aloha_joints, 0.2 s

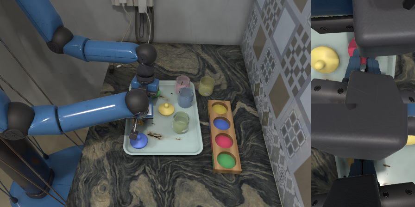R joints -21 14 76 27 -83 -75, 484 48 28, -4 47 -88, 100 8 0, 7. L joints -10 12 84 12 -96 -87, 494 91 34, -3 -21 -98, -99 16 0, 16. Torso joints 799. Base. Camera 588 -517 752, -6 66 -75, 100 8 -1
[-0.182, 0.205, 1.472, 0.217, -1.669, -1.524, 0.17, -0.368, 0.250, 1.326, 0.470, -1.442, -1.317, 0.07, 0.799, 0.000, 0.000, 0.000]

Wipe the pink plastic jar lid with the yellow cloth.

[-0.184, 0.205, 1.462, 0.215, -1.661, -1.521, 0.00, -0.359, 0.306, 1.245, 0.472, -1.426, -1.336, 0.08, 0.799, 0.000, 0.000, 0.000]
